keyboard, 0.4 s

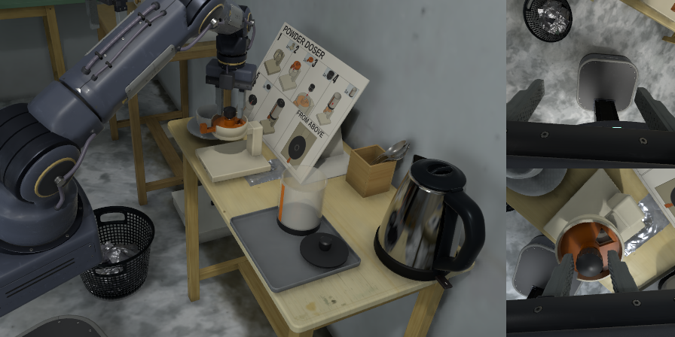R -27 584 1080, 0 100 -1, 97 0 -25, 40. L -307 404 1101, 0 100 0, 70 0 -71, 110. Base. Camera 742, 3 57 82, 100 -5 0

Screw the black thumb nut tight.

R> r1 q51
